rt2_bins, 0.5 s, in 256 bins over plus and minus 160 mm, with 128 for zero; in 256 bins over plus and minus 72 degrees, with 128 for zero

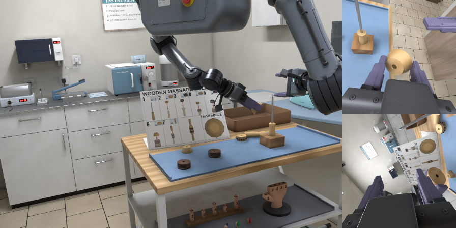R 402 -66 316, 38 90 -22, -31 -10 -95, 68. L 345 8 229, 60 -54 -59, -56 -81 17, 51. Base. Camera -745 -661 536, 66 71 -25, 72 -69 -6

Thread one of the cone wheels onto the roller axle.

0 128 128 128 128 128 128 71 161 124 188 89 101 121 141 128 128 128
